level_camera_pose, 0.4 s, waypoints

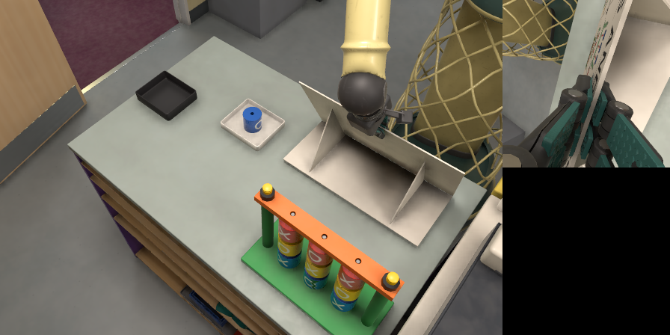R 256 793 661, 33 87 36, -57 49 -66, 3. Camera 1045, -3 82 57, 100 3 0
R564698415533587536443549434003

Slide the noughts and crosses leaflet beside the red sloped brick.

R577698424533587536443549434000
